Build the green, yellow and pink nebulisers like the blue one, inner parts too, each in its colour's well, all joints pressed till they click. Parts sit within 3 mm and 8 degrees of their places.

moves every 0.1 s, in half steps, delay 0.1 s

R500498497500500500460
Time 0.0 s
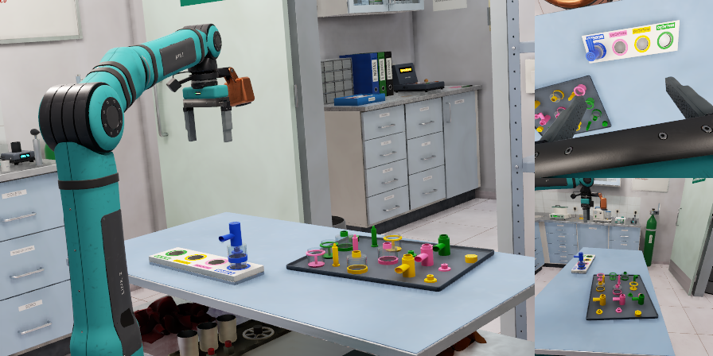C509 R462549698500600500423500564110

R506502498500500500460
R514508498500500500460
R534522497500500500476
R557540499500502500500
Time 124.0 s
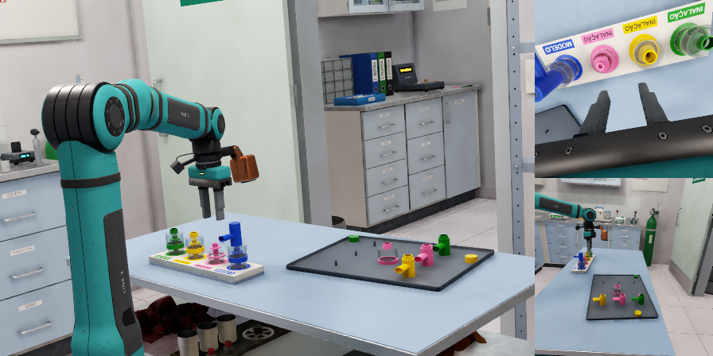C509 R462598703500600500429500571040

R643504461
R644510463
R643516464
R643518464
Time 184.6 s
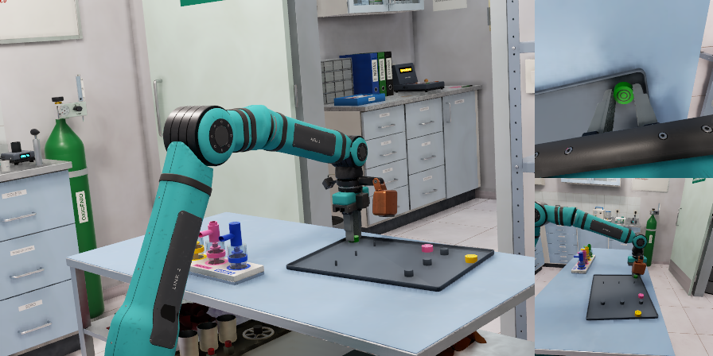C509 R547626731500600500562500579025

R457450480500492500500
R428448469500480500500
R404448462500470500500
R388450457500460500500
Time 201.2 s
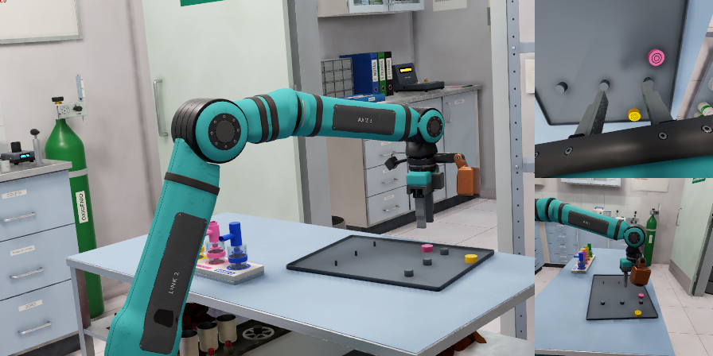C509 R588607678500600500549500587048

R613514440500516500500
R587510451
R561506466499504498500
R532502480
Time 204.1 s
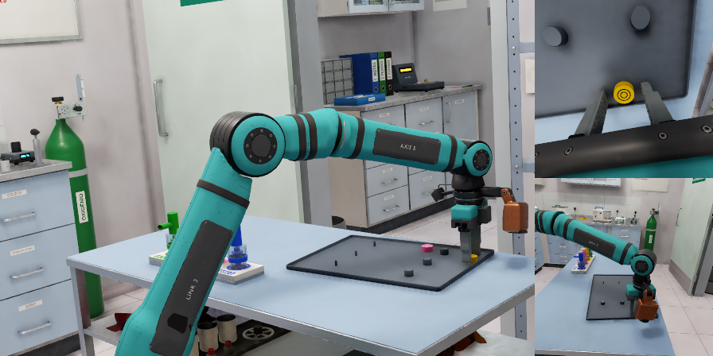C509 R608626667500600500557500582048

hold
R497498500500500500460
R497498500500500500460
R497496500500500500460
R498496501
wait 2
R497498500500500500469
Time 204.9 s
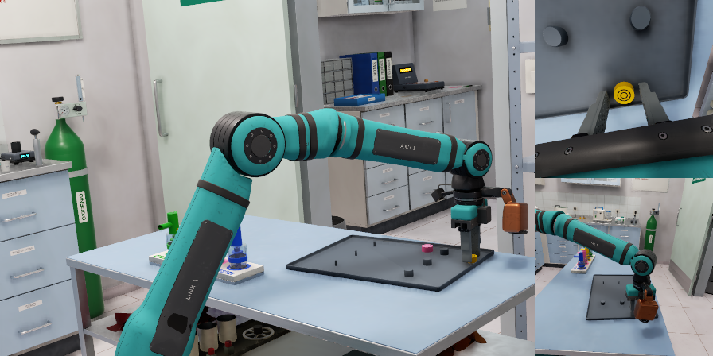C509 R608626667500600500557500582031

hold
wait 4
R497486500
R496474501
R478460503500498500500
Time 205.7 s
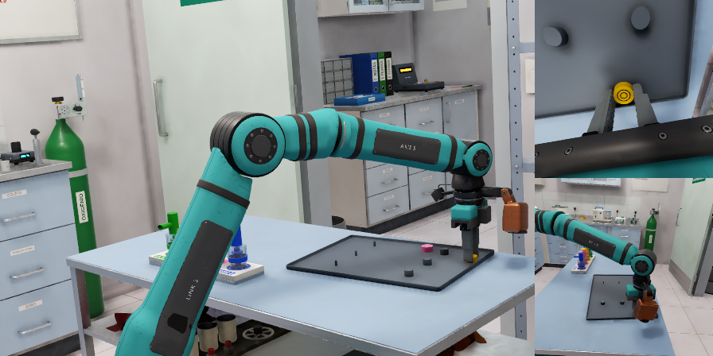C509 R608625667500600500557500582026

R454454510500496500500
R420452519500488500500
R392452526502480499500
R373458530500472500500
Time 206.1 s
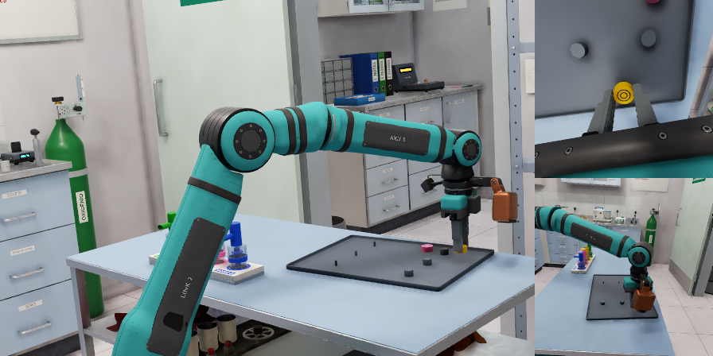C509 R601619669500600500554500584026

R362462532500466500500
R358466533500464500500
R357470533500462500500
R355470534500462500500
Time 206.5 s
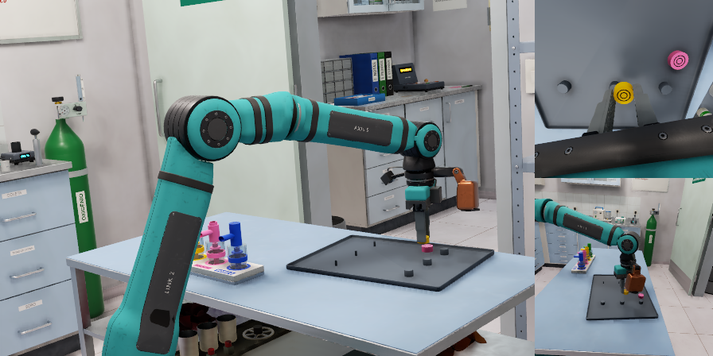C509 R580613674500600500539500592026

R356472532500462500500
R355474533501462502500
R356474533501460502500
R356474533500460502500
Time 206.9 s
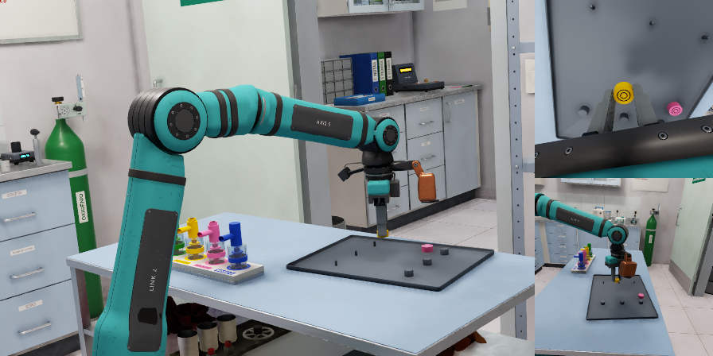C509 R557609679500600500518500598026

R356472535500460500500
R357474534500462500500
R357474532500462500500
R358474533502462502500
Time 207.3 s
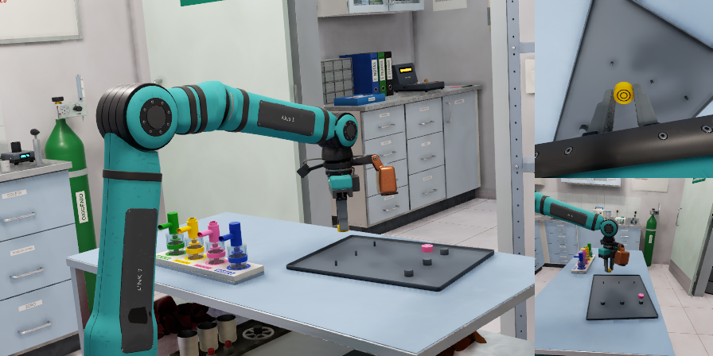C509 R535606685501600499497501600026

R356474531502460502500
R356474532502460502500
R357474532500462502500
R357474533500462502500
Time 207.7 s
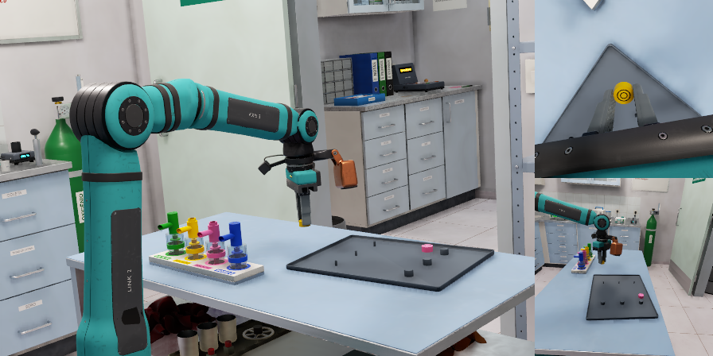C509 R512602690501600500475500597026

R357474534499462502500
R357474534502460501500
R357474533502460501500
R357474532502462501500
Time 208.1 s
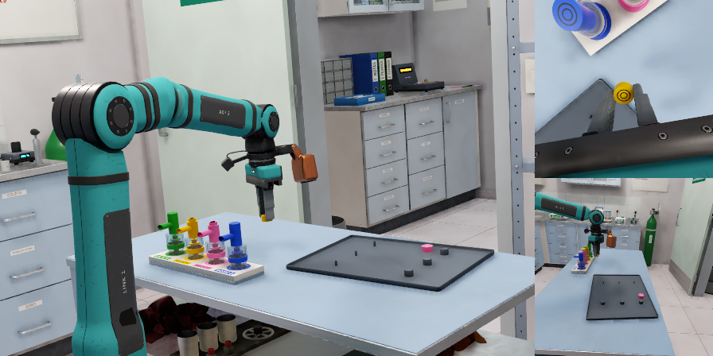C509 R490598696501600500455501589026

R355474533501462503500
R355476534499464502500
R358478534499466502500
R366480531502474501500
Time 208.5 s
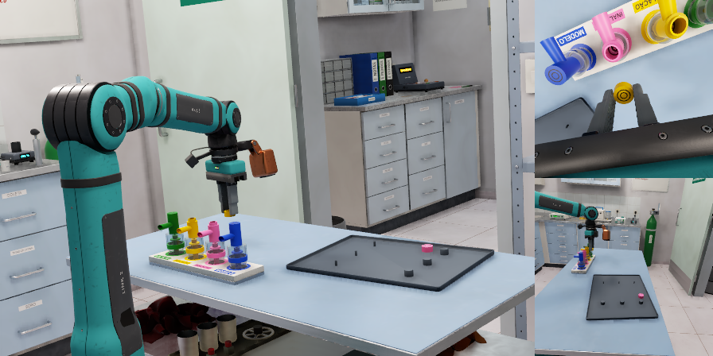C509 R467595701501600500437501578026

R377484528502482501500
R403490520501490501500
R431496514
R460498509
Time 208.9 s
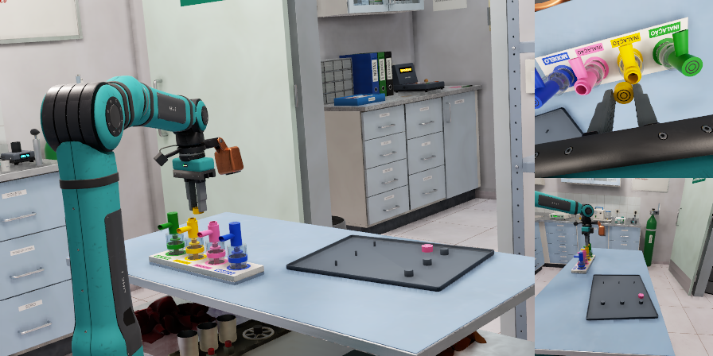C509 R449593706501600500430501571026

hold
hold
hold
hold
hold
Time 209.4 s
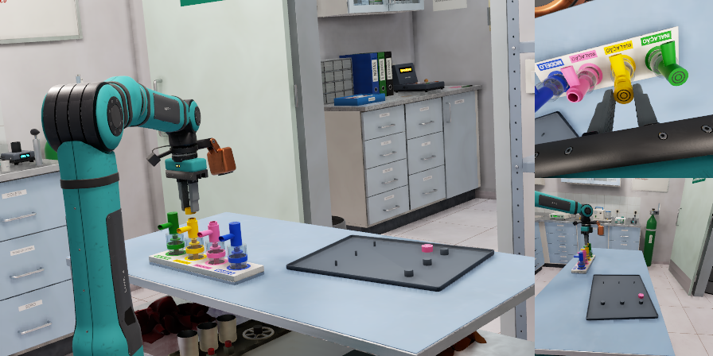C509 R445593707500600500430500571026

hold
R501498496
R504498496
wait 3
R500498497
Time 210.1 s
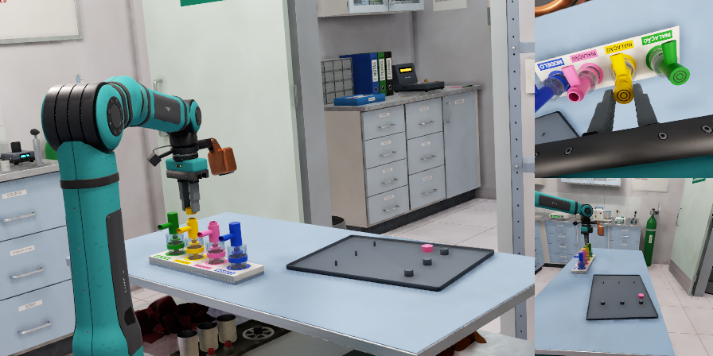C509 R446593706500600500430500571026

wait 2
R500506497
R500516497
R500526497
R500530497
R500530497
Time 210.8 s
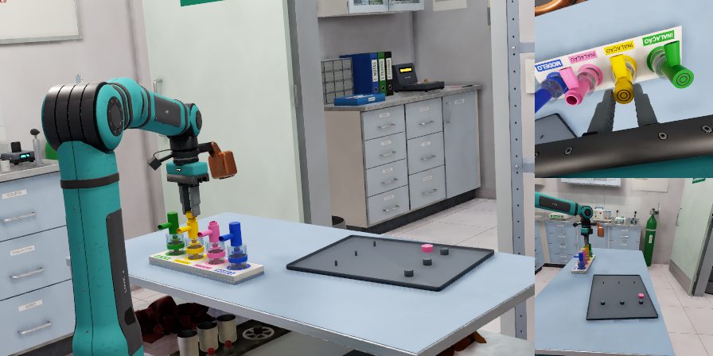C509 R446596706500600500430500571026

R500530497
R500530497
R501536499
R500536500
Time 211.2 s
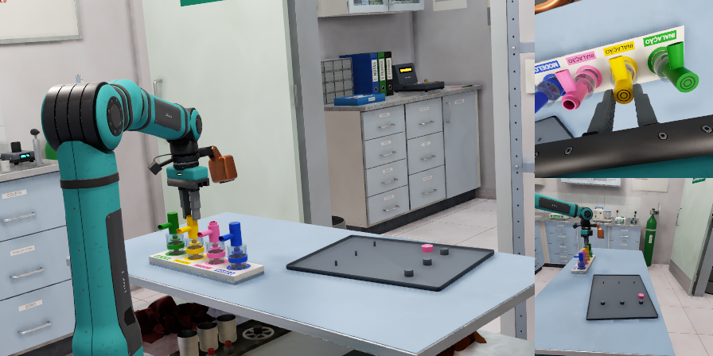C509 R446598706500600501430500571026

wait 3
R500524497
hold
R500522497
R499512499
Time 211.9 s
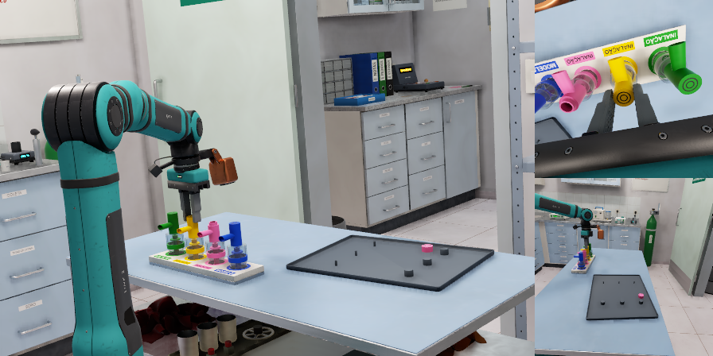C509 R446599706500600501430500571026

R499500499
R499498499
R500498497500500500513
hold
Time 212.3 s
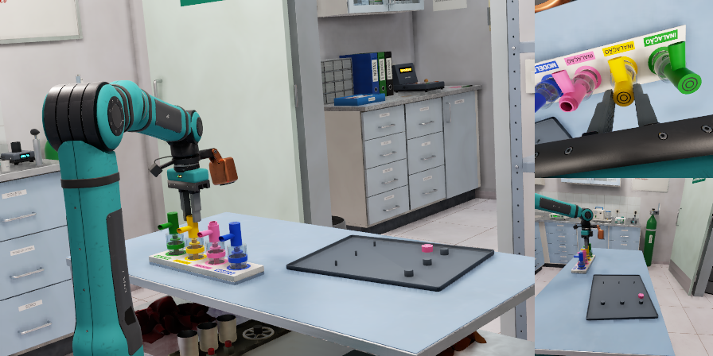C509 R446599706500600500430500571026

hold
hold
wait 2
R500488497
R500478497
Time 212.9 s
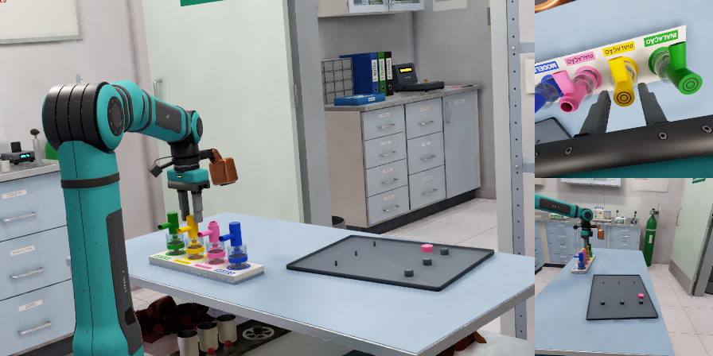C509 R446599706500600500430500571039

R500472497
R500470497
R500478497
hold
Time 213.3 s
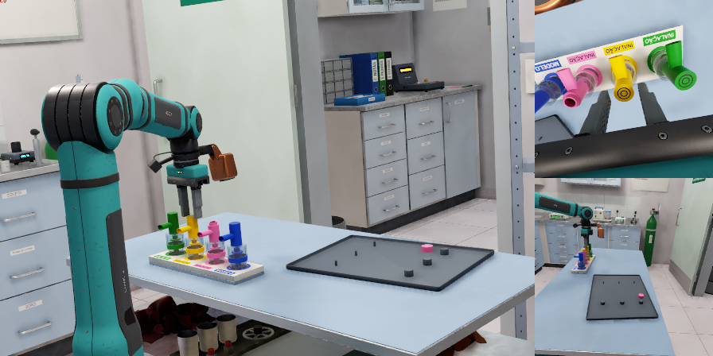C509 R446596706500600500430500571039

hold
hold
R499498499500500500473
hold
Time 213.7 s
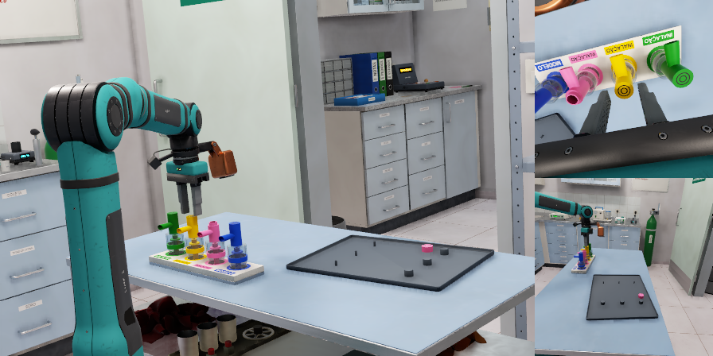C509 R446595706500600500430500571039

hold
hold
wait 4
R500504497
R500512497
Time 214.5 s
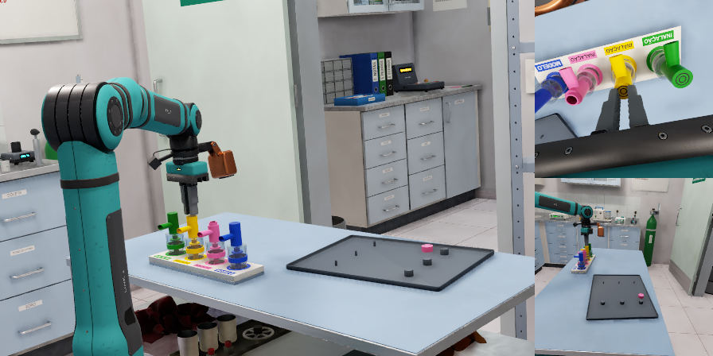C509 R445595706500600500430500571012

R500520497
R500524497
R500532497
R501542499
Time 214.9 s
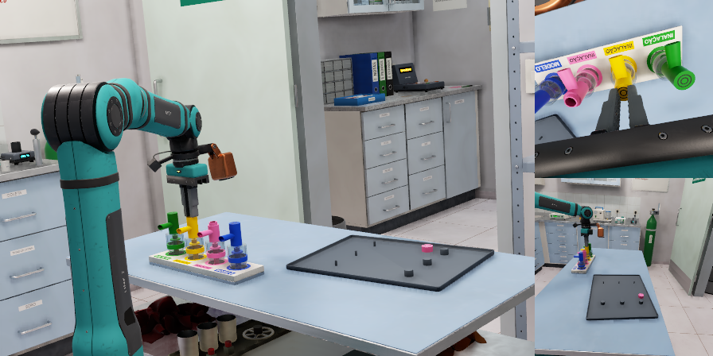C509 R445596706500600501430500571012

R501548499
R501554499
R501556499
hold
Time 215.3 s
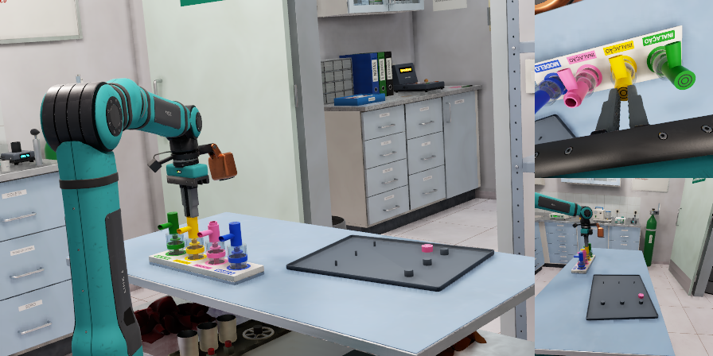C509 R446596706500600501430499571012

R500500503500500500500
hold
hold
hold
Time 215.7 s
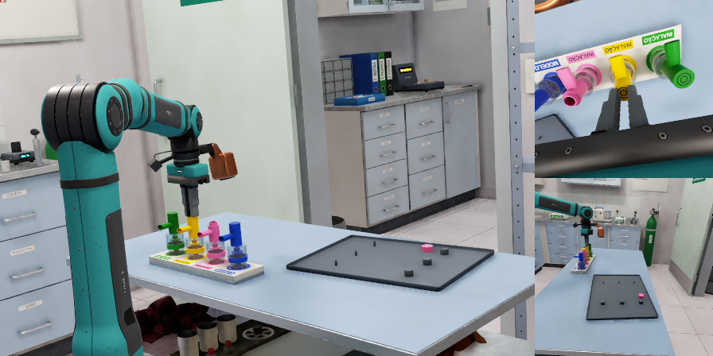C509 R446596707500600501430499571012

R499502496
hold
R499500496
R499498496
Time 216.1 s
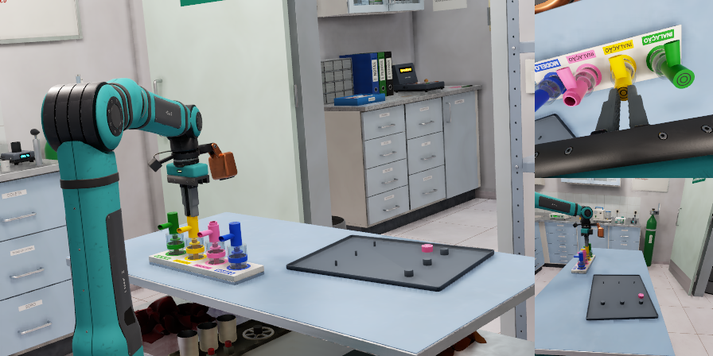C509 R446596707500600501430499571012

R500496497
R499492496
R499488496500500500529
hold
hold
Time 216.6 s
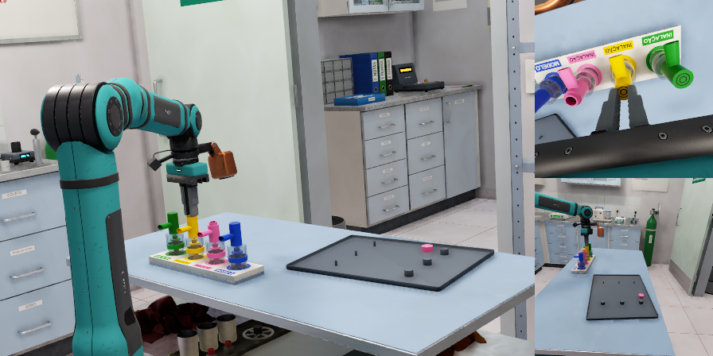C509 R445595706500600501430499571022

hold
R500500497
R500506497
R500512497
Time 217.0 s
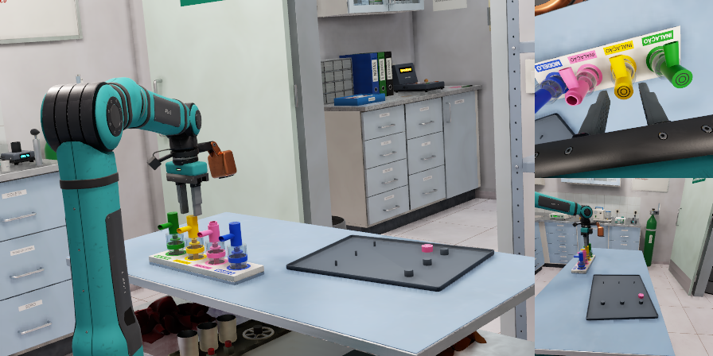C509 R445595706500600501430499571041

R500514500
R500514497
hold
R500504497
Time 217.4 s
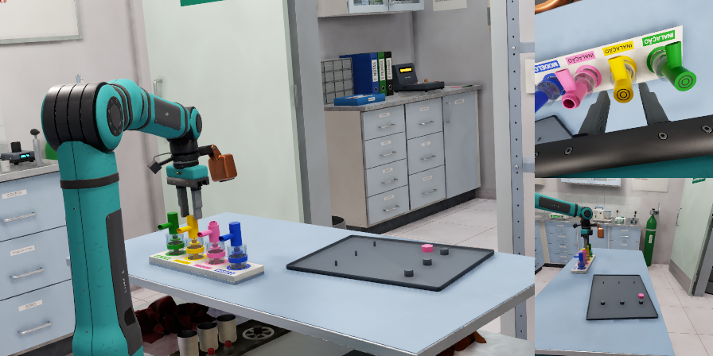C509 R445597706500600501430499571041

hold
R500498500500500500460
hold
hold
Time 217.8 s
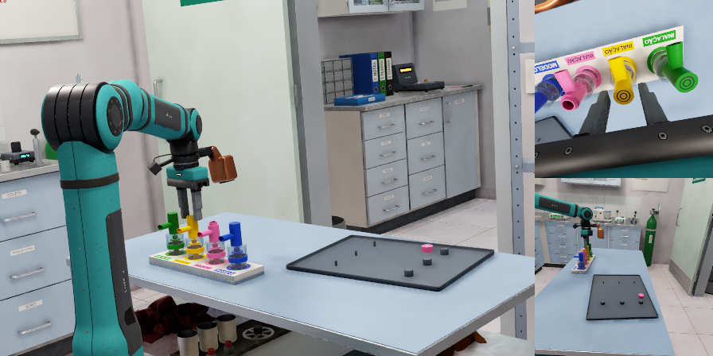C509 R445598706500600501430499571029

R500498497
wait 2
R500492497
R500488497
hold
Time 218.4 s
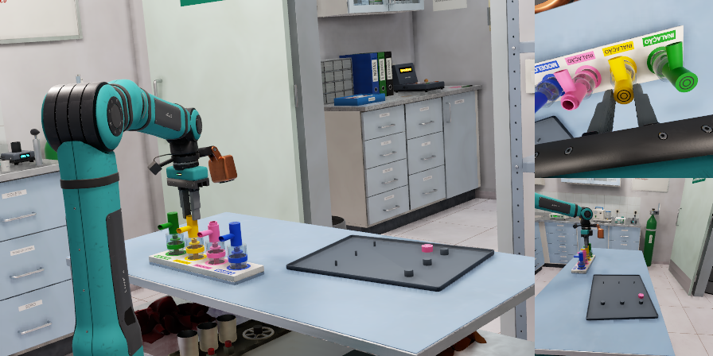C509 R445598706500600501430499571026

hold
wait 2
R500502497
R500506497
hold
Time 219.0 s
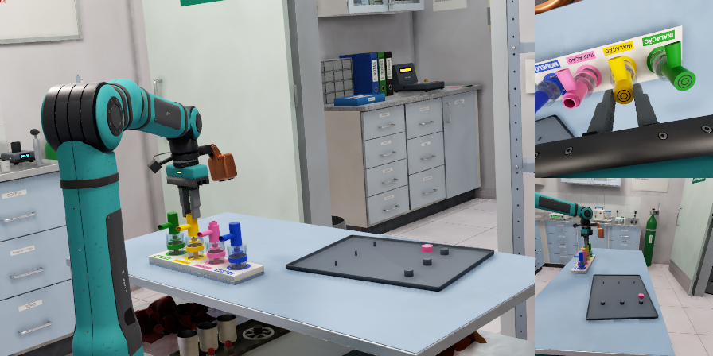C509 R445597706500600501430499571026

R500502497500500500513
hold
hold
hold
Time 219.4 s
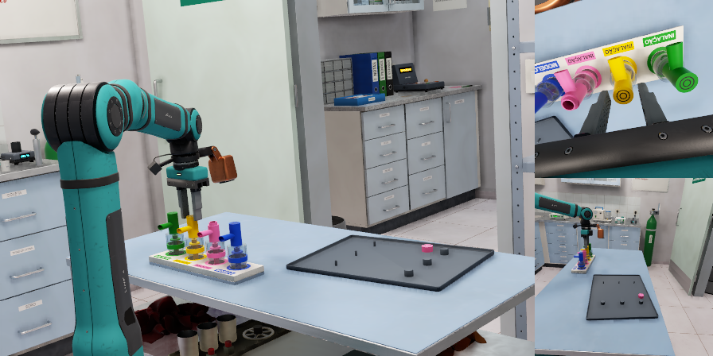C509 R445598706500600501430500571039

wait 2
R500486497
R504472499
R521454496
R545444494
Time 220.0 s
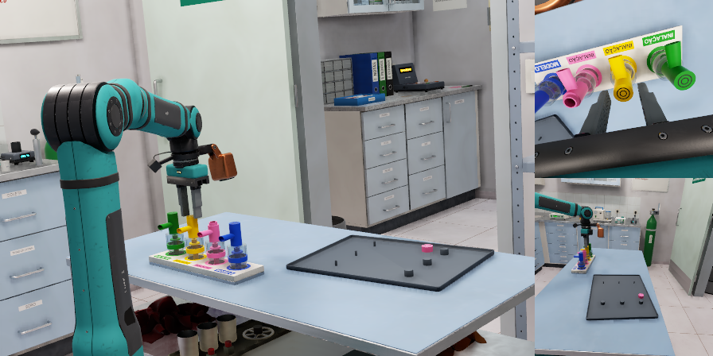C509 R446596706500600501430500571039

R581448493
R609462490500500500508
R633480488
R641496485
